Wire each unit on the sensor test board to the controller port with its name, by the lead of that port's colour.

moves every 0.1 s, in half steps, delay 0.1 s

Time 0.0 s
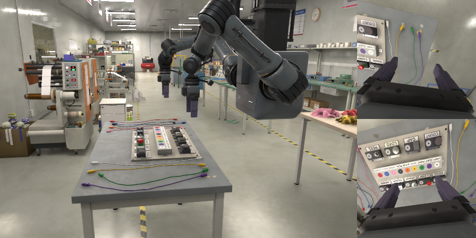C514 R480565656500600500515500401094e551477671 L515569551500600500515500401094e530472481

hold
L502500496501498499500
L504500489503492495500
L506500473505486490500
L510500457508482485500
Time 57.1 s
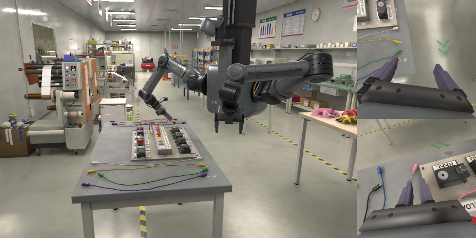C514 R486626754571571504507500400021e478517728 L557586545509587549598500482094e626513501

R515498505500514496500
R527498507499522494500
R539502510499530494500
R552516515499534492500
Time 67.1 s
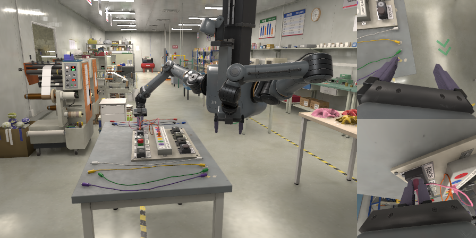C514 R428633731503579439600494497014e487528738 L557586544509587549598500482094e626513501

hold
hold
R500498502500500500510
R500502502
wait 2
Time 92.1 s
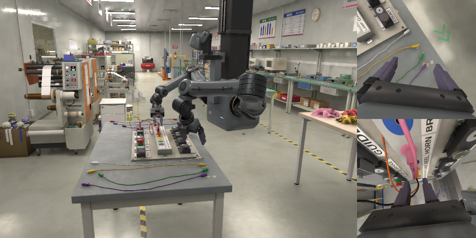C514 R466615687513562422599498515033e528536762 L519603560528587541583500444094e566530492

R490426531506496503500
R483440535515492510500
R474458540522488515500
R465478544528486517500
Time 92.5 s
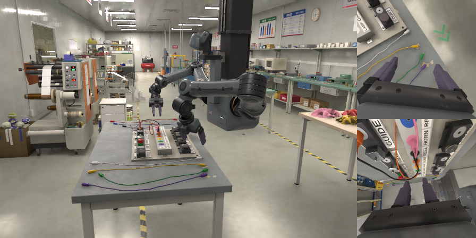C514 R462601695512571430598504520033e531527759 L519603560528587541583500444094e566530492

R455494550529486518500
R445504558529486518500e460446461
R440506565530488517500
R437504567530488517500
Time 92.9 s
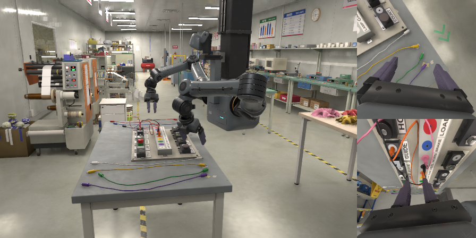C514 R451601708507586449594511532033e523516750 L519603560528587541583500444094e566530492

R435504568530486520500
R433506569530486520500
R433508569529486518500
R433514569529486518500
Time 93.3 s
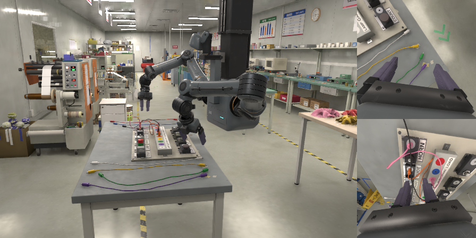C514 R436602723499595469588515545033e513509741 L519603560528587541583500444094e566530492

R433520569530486520500
R433530569531488519500
R433540569531488519500
R433550569530486520500
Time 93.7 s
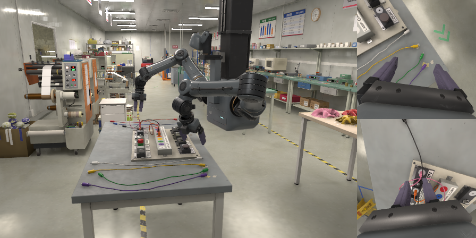C514 R421609738487599491580515558033e503510736 L519603560528587541583500444094e566530492

R435556568530486520500e452526488
R435562568530488520500e451534490
R436564565528488521500e451542495
R437564565527488519500e454548496
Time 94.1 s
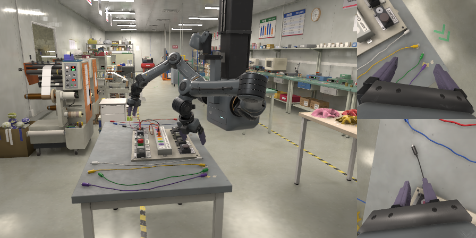C514 R406622753473596511571512569033e491517733 L519603560528587541583500444094e566530492

R442562560530488520500
R450556553530486520500
R457546542530486520500
R470538533527488519500
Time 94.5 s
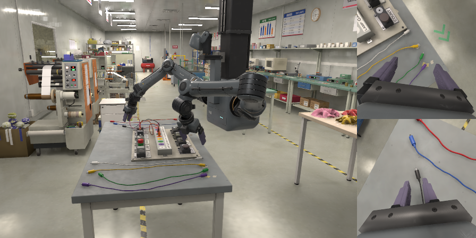C514 R395634765459587527562505578033e483527732 L519603560528587541583500444094e566530492

R479528521523490517500
R491518512516494512500
R496512505
R498506501501500502500
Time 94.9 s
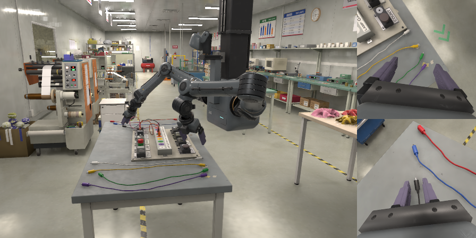C514 R392638768450579535558500582033e480531731 L519603560528587541583500444094e566530492

R500500500501500502500
hold
hold
R501516497499498498500
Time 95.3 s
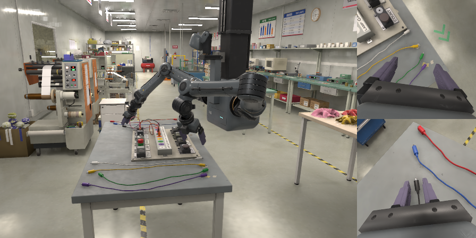C514 R392638768449579535557500582033e480531731 L519603560528587541583500444094e566530492

R503528496
R503528496
R501518497
R500508500
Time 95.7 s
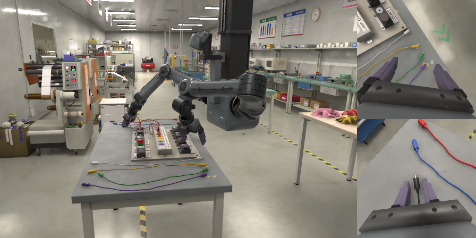C514 R392644767450579535557500582033e479534732 L519603560528587541583500444094e566530492

hold
hold
R501504502500500500467
hold
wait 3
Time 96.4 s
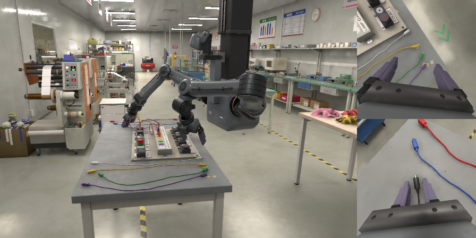C514 R392644767450579535557500582020e479534732 L519603560528587541583500444094e566530492

hold
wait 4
R501498502
R504488500499500498500
R516474496492502493500
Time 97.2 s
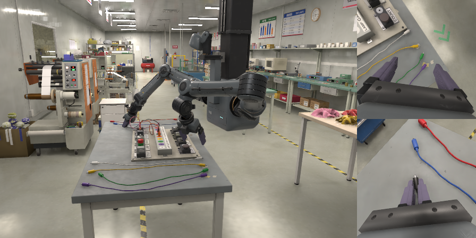C514 R392643767450579535557500582013e479534732 L519603560528587541583500444094e566530492

R527460492486504487500
R541446487480506481500
R556434481476508477500e540440503
R568428478473508476500e548436501
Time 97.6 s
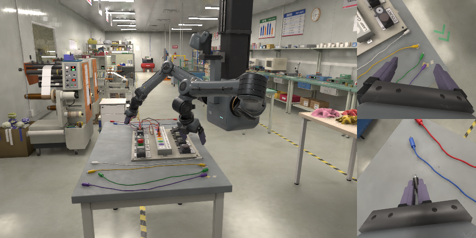C514 R399633765460588526560504580013e487523734 L519603560528587541583500444094e566530492

R576426476476508477500
R580428476477508476500
R581430473477508479500
R586434473476508477500e562458509
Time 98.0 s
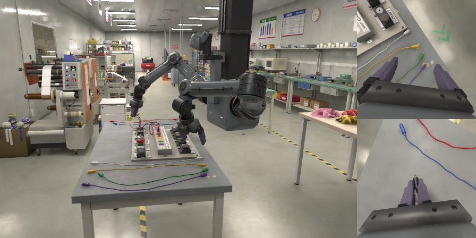C514 R416617759476597511565507575013e500510734 L519603560528587541583500444094e566530492

R592438472475508475500e563470515
R595448470475508475500e561484523
R599460468472508474500
R600474465472508474500
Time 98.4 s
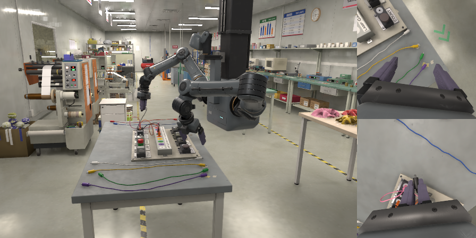C514 R436605753493600493571510569013e514505738 L519603560528587541583500444094e566530492

R599484468472508474500e542496513
R601492467471508473500e539506522
R601496467471508473500
R599498468474508473500
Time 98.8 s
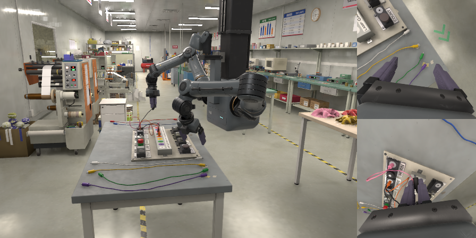C514 R458602746511595472577510563013e523505742 L519603560528587541583500444094e566530492

R596498467474508473500
R596496467472508474500
R591496470472508474500
R578504475472508474500
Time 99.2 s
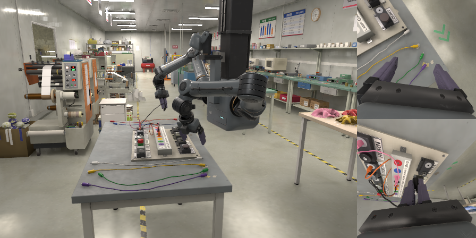C514 R479601739525584453583507556013e530504743 L519603560528587541583500444094e566530492

R564516478472508474500
R549534482473508476500
R533550486477506479500
R518566492485504485500
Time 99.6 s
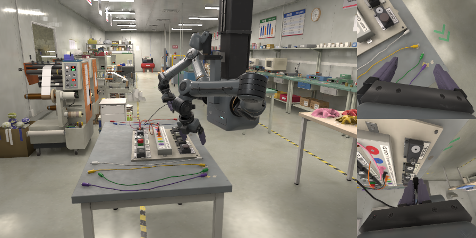C514 R492606734536567435587502549013e525511747 L519603560528587541583500444094e566530492

R508576498493502492500
R503572498
R500560500500500500500
R498542501
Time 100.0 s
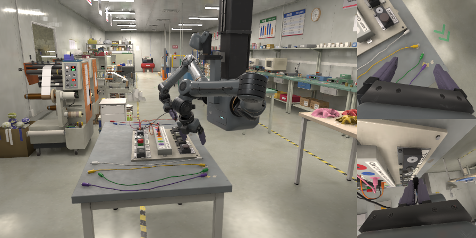C514 R494622733539561431587500548013e520522753 L519603560528587541583500444094e566530492

R500526500
R500512500
hold
hold
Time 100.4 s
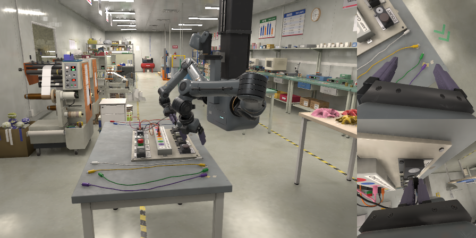C514 R494627733538561431588500548013e519524755 L519603560528587541583500444094e566530492

R498506501499500498500
R498512501496500497500
R497514499496500497500
R500512500
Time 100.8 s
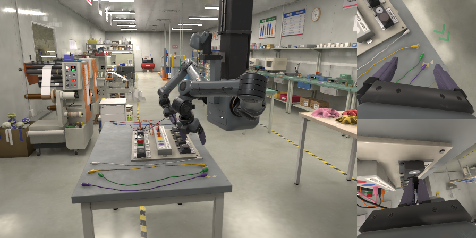C514 R494628733539559430588500548013e517527755 L519603560528587541583500444094e566530492

R501510502
R501510502
R502512499503500501500
R501512497
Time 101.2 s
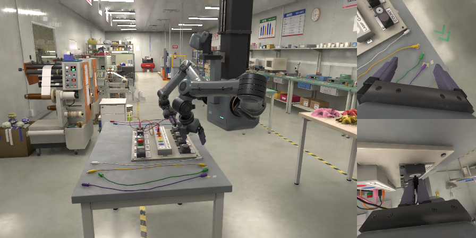C514 R494630734539559429588499548013e517528756 L519603560528587541583500444094e566530492

R503514496
R505516497
R506516499499500498500
R507516501496500497500
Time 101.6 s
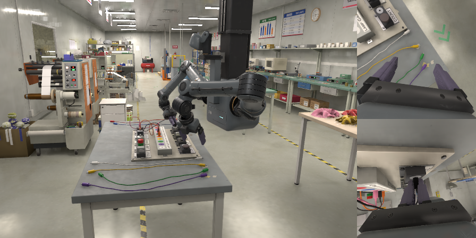C514 R494632734539559429588499548013e516529756 L519603560528587541583500444094e566530492

R507518501499500503500
R508520498508498510500
R508524498516498507500
R510526497518500504500
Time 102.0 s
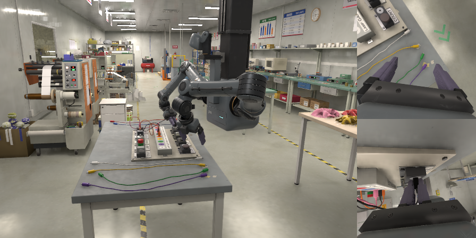C514 R494632733538559429588501548013e518529756 L519603560528587542583500444094e566530492

R510528497512500500500
R508524498503498498500
R503510498502498499500
R500498500
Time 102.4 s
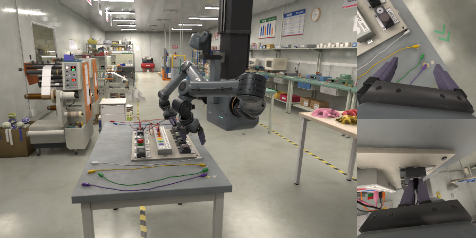C514 R494632733539559429588499548013e517529756 L519604560528587541583500444094e566530492

R500494500
hold
hold
hold
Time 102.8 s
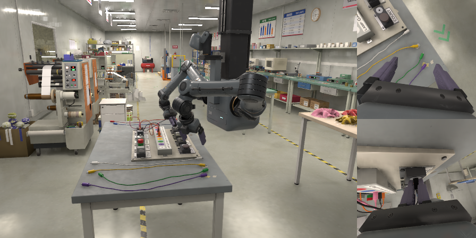C514 R494632733539562431588499548013e518528756 L519603560528587541583500444094e566530492

R498498501498500501511
R498500501
hold
R498500501499500498500
